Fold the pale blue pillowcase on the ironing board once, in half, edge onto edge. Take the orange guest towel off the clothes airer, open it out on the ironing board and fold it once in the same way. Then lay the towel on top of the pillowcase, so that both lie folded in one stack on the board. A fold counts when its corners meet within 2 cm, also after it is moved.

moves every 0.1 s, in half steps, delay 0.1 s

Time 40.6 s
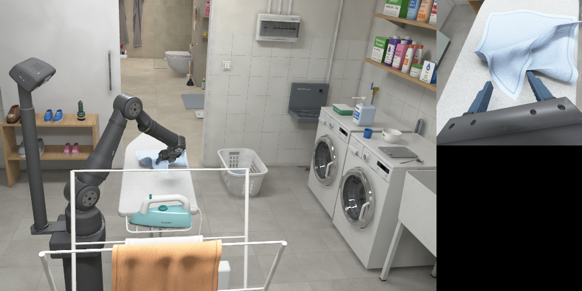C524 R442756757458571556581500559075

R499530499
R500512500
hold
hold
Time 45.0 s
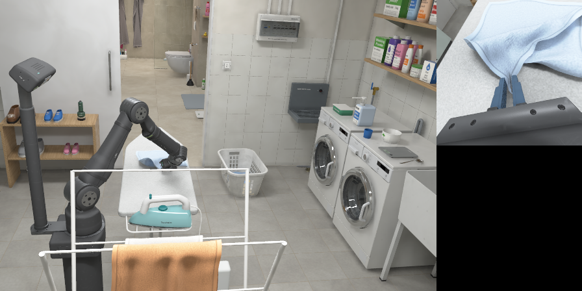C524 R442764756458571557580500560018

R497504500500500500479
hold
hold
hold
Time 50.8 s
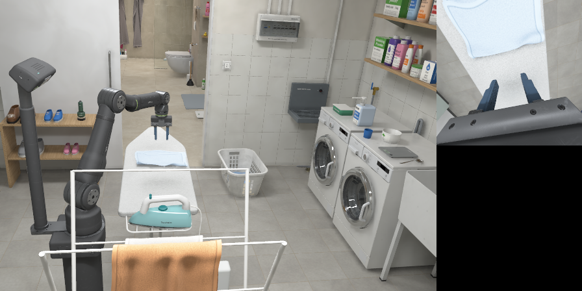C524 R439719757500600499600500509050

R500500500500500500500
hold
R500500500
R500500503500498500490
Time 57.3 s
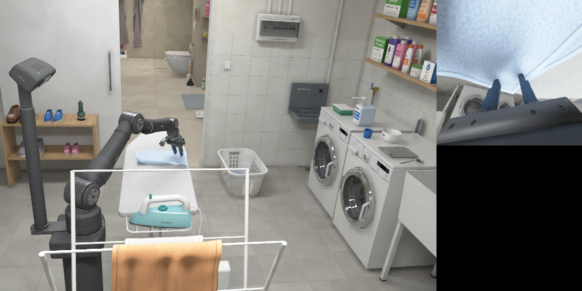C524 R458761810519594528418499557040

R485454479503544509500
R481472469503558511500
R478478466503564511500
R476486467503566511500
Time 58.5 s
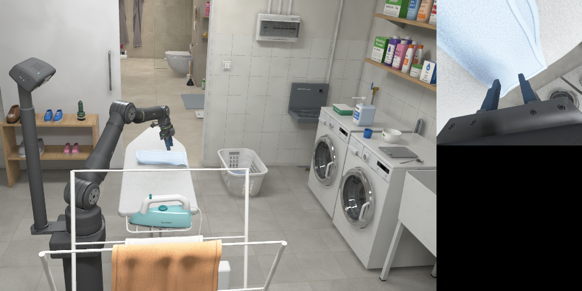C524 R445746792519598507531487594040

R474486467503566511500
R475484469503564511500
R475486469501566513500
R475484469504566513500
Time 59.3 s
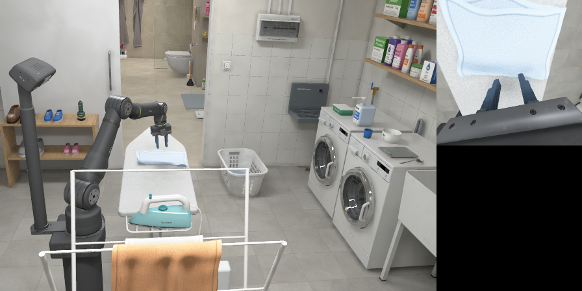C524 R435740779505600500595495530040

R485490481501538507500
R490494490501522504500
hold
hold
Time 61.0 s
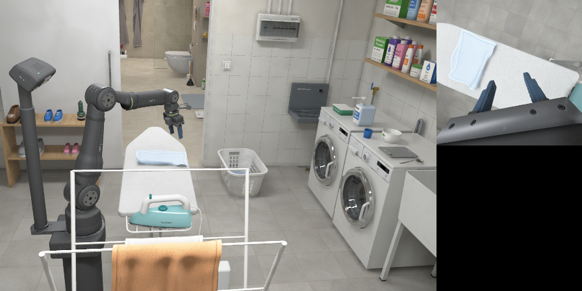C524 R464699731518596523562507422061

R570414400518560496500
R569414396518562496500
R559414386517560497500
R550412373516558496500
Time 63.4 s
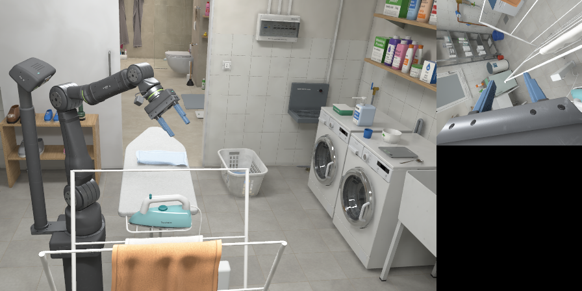C524 R477626554562565456433573515061

R457496333507560479500
R457498335506560477500
R455498337506560477500
R454500335507560479500
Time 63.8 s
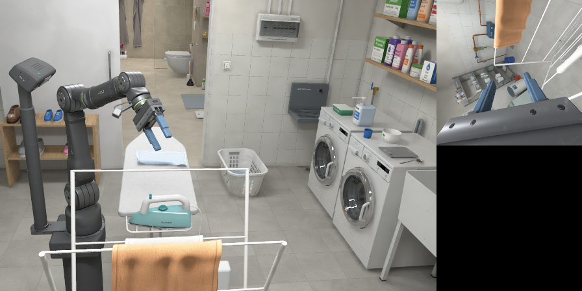C524 R467625520549560436459580543061

R454514335506554480500
R454536341504546484500
R456564361502528490500
R459590375500514494500
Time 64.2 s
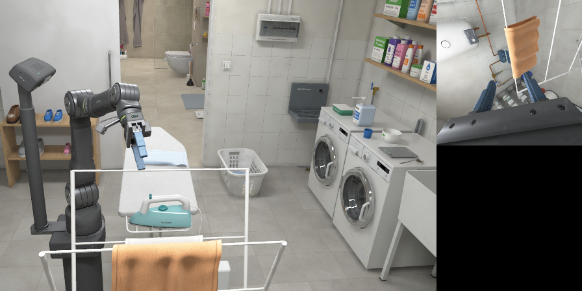C524 R457629488532558425487581557061

R463594399
R470590412
R477570436
R482554450
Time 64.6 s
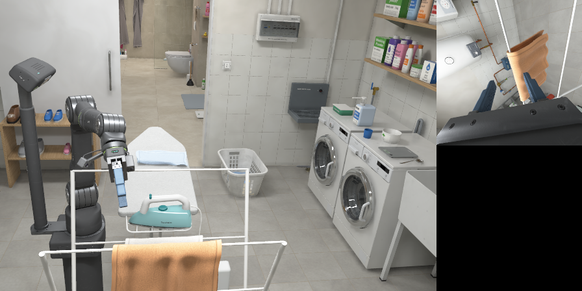C524 R449647468530557424491581557061

R490530473
hold
hold
hold
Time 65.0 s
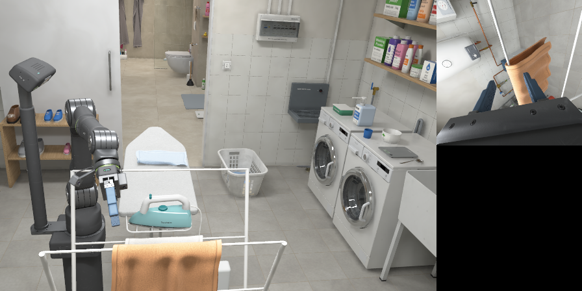C524 R447652463530557424491581557061

R512512483
R520526466
R527536456501500501500
R526534458
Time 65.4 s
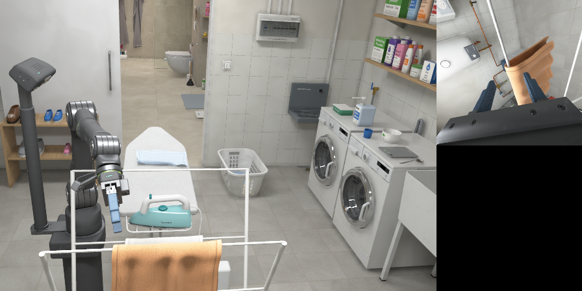C524 R451657458530557424490581557061

R527534456
R523532458
R523530461
R519524468499502501500
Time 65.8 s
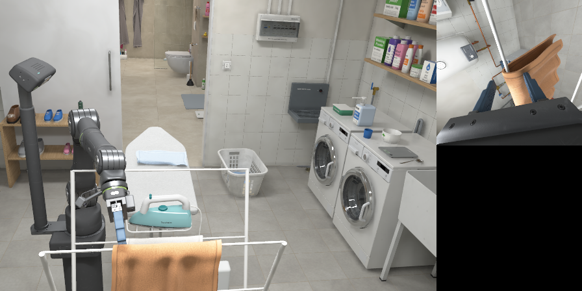C524 R456663449530558424490581558061

R512514480
hold
R499500499
hold
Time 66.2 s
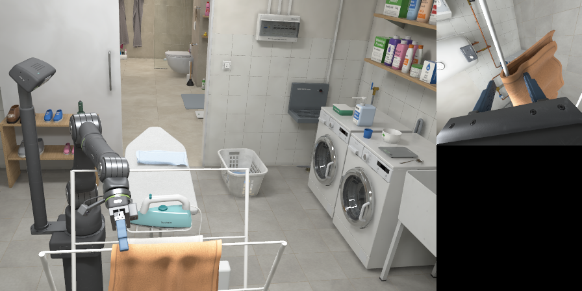C524 R457665446529558423490581557061

hold
R500500500500500500497
hold
hold
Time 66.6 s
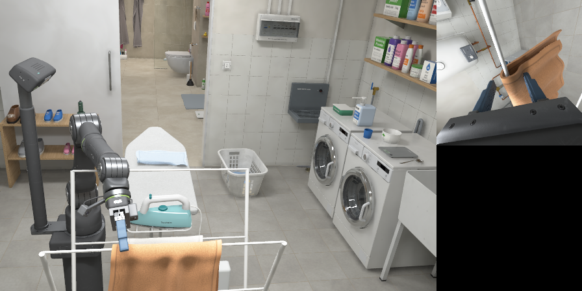C524 R457665446529558423490581557061

hold
R500500500500500500497
hold
R500500500500500500497
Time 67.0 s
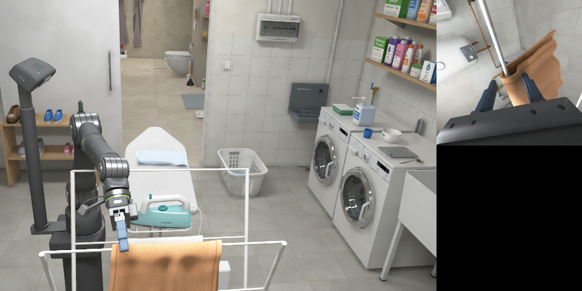C524 R457665446529558423490581557055

hold
R500500500500500500497
hold
R500500500500500500497
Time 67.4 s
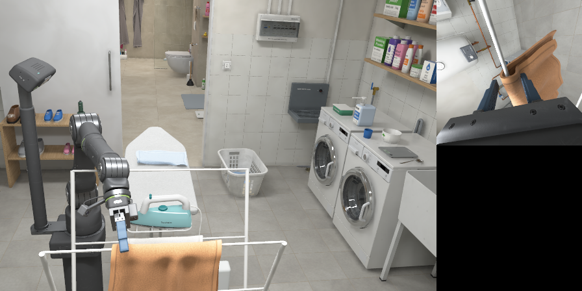C524 R457665446529558423490581557049

hold
R500500500500500500497
hold
R500500500500500500497
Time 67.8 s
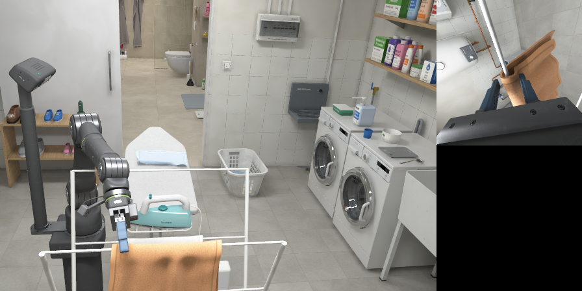C524 R457665446529558423490581557043

hold
R500498500500500500497
hold
R500500500500500500497
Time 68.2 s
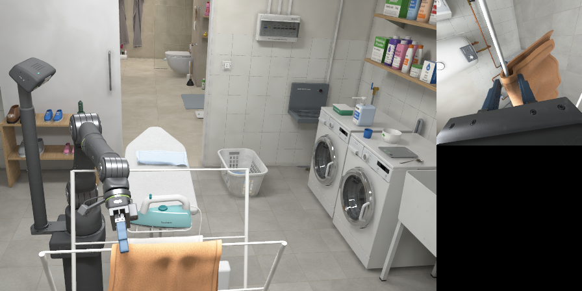C524 R457665446528558423490581557037

hold
R500500500500500500497
hold
R500500500500500500497
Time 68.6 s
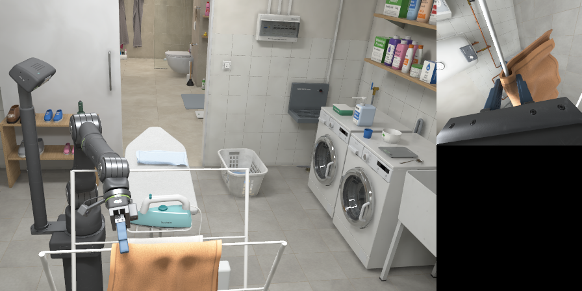C524 R457665446528558423490581557031

hold
R500500500500500500497
hold
R500500500500500500497
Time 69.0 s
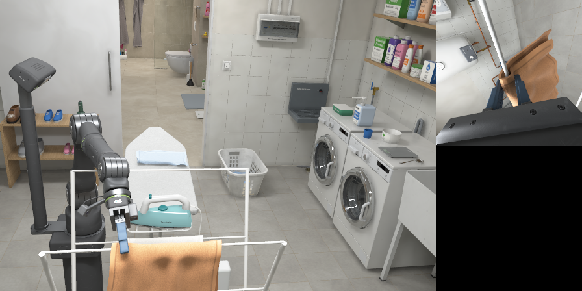C524 R457665446528558424490581558025

hold
R500500500500500500497
hold
hold
hold
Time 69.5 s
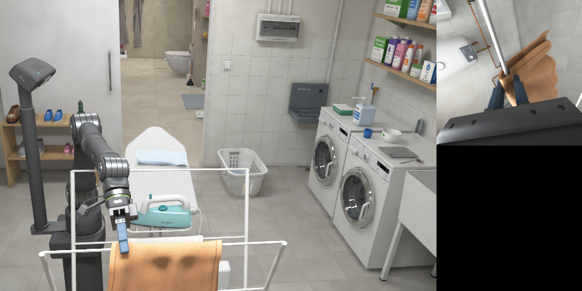C524 R457665446528558424490581558021

hold
R497494508
R494486517500500497500
R491482523
R490484521
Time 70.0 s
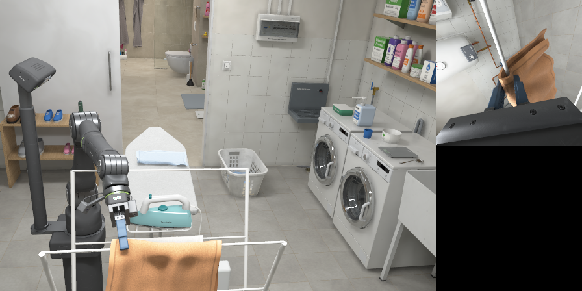C524 R456663449529557424491581558021

R490482521
R491484520500498500500
R496490513
R499496504
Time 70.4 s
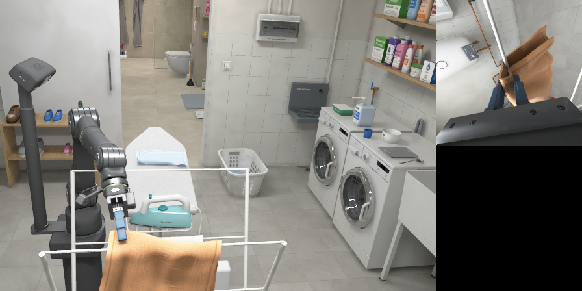C524 R454660453530557424490581557021

hold
hold
hold
R500500500500500500493
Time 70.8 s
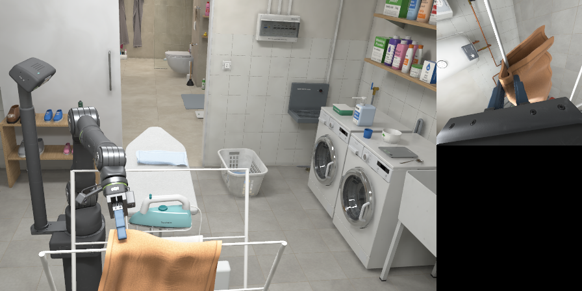C524 R454660453530557424490581557021

hold
hold
R500500500500500500504
R500500500500500500504
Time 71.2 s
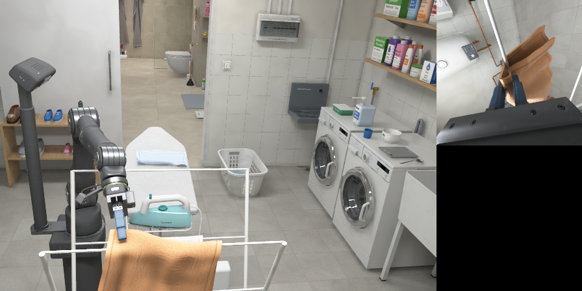C524 R454660453530557424490581557018

hold
hold
hold
R500466508496500499500
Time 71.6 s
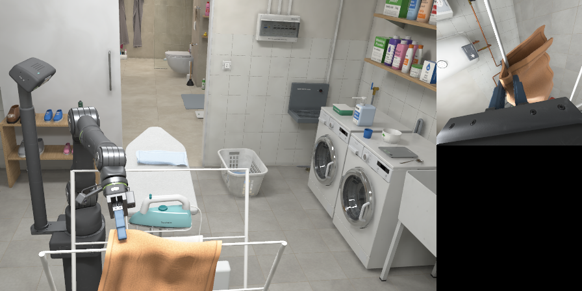C524 R454660453530557424490581557018

R497428517490498496500
R495388527486498494500
R495372532484496496500
R498362544482496496504
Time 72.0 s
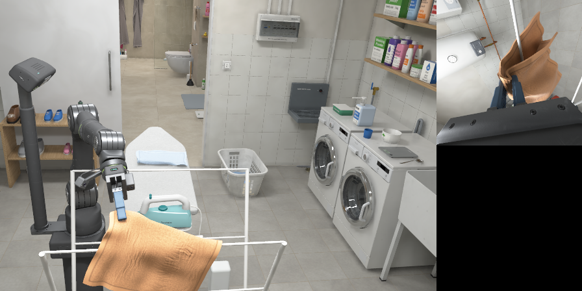C524 R454641458533550420492586550014

R495360552480494494500
R496364562482494493504
R496366568483492494500
R498370569483492494500
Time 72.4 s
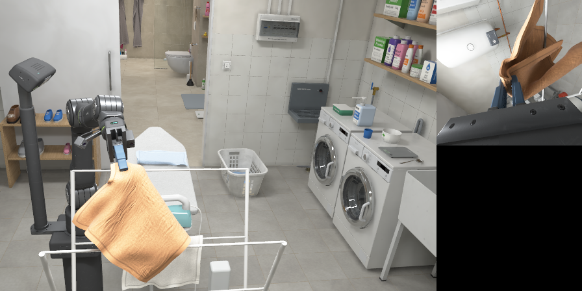C524 R453613470538538416494592539012

R498370572480492494500
R513380582479486498500
R533394594479480504500
R557418604479472510500
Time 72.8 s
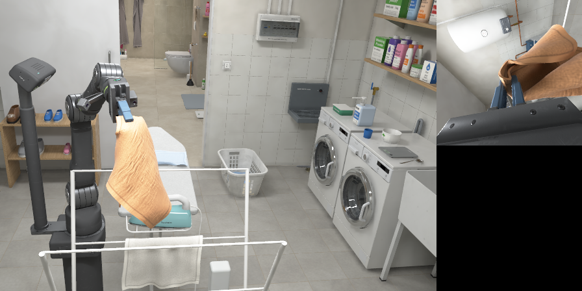C524 R456589486546526415492597525012

R575438614479466512500
R586452617479464515500
R588454618477464517500
R589456620476462518500
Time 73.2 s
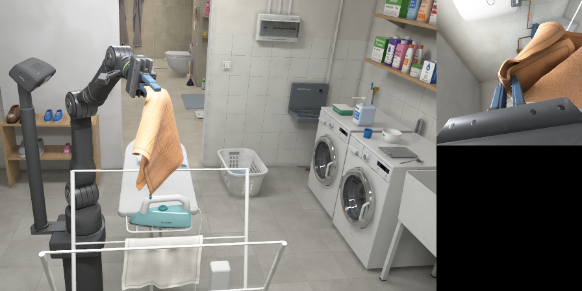C524 R472577510563519424478597506012

R588456621477462517500
R583464623479462515500
R581472628477462517500
R571486632477462514500
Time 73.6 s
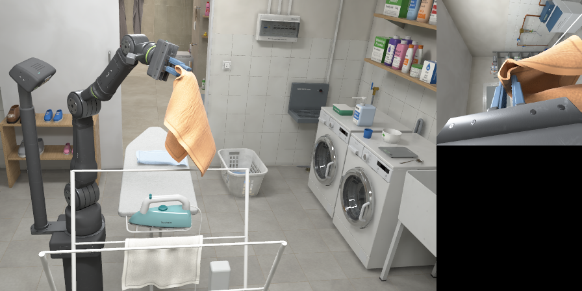C524 R489569535578517440468593483012

R562502638479464512500
R553514643480464511500
R551522643482464510500
R548524643482466510500
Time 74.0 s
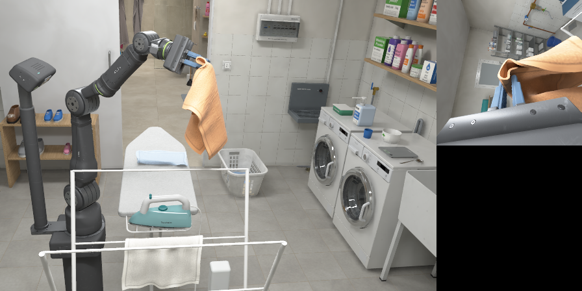C524 R501571563590516458467586462012

R548524646482466510500
R546524645482466510500
R545526643482464510500
R546526648479464510500
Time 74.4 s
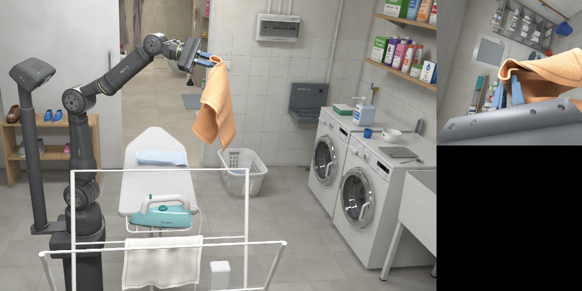C524 R510575593596517478473578444012

R546528645480464511500
R545528646482466510500
R542530643482466510500
R534542640479466510500
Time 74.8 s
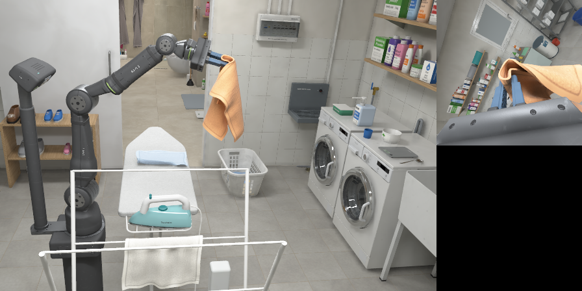C524 R519581623597523498483567428012

R524550630476468510500
R510538582484480507500
R507520535
hold
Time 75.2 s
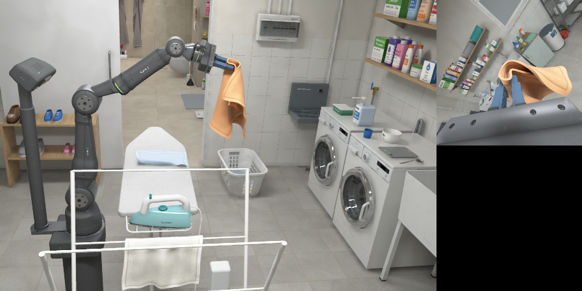C524 R522588641596528510491558419012

hold
hold
hold
hold
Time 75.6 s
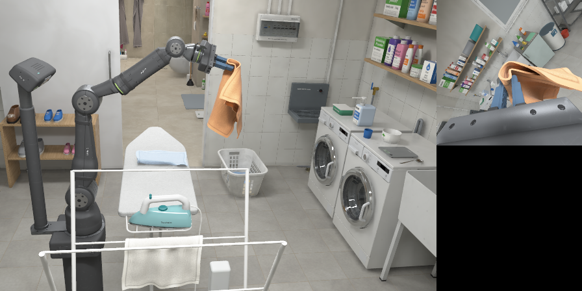C524 R522588641596528510491558419012

R494538545489488503500
R486578592477478508500
R480600617472474511500
R479598610473474510500
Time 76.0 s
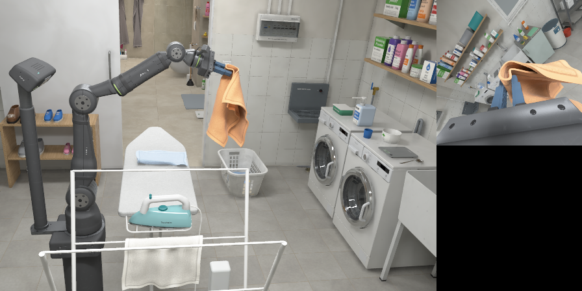C524 R520600656593534517499547412012

R479598610473474510500
R479602613472472511500
R479598610472474511500
R477600611472474511500
